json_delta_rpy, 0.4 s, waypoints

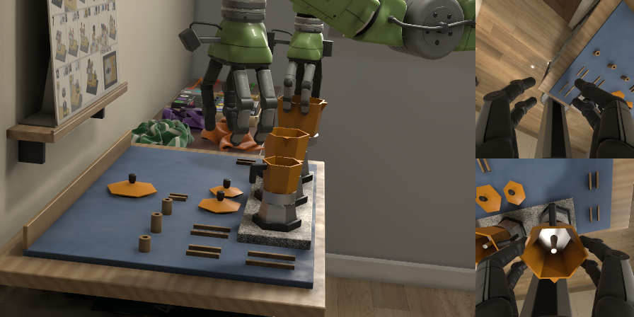R 352 -143 1025, 0 0 -100, -18 -98 0, 74, tips 19 -47 146, 18 44 146, -18 43 146, -18 -46 147. L 438 400 1085, 0 0 -100, 57 -82 0, 61, tips 18 38 146, 18 -38 147, -18 -38 147, -18 38 147. Base. Camera 343 1446 1329, 8 -96 -26, -99 -10 8

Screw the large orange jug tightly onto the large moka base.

{"right": {"position": {"x": 11.7, "y": -3.5, "z": -0.3}, "rotation": {"roll": 0.0, "pitch": 0.1, "yaw": -0.8}, "grip": 0.47, "thumb": {"thumb_x": -0.7, "thumb_y": 30.1, "thumb_z": -4.8}, "index": {"index_x": 0.0, "index_y": -44.0, "index_z": -12.1}, "middle": {"middle_x": 0.0, "middle_y": -43.3, "middle_z": -12.0}, "ring": {"ring_x": 0.0, "ring_y": 44.4, "ring_z": -11.0}}, "left": {"position": {"x": -0.2, "y": 0.1, "z": 0.2}, "rotation": {"roll": 0.1, "pitch": -0.1, "yaw": -0.6}, "thumb": {"thumb_x": 0.0, "thumb_y": -0.2, "thumb_z": 0.0}, "index": {"index_x": 0.0, "index_y": -0.6, "index_z": 0.0}, "middle": {"middle_x": 0.0, "middle_y": -0.4, "middle_z": -0.3}, "ring": {"ring_x": 0.0, "ring_y": -0.3, "ring_z": 0.0}}, "base": {"forward": 0.0, "left": -0.1, "turn_left": 0.0}}
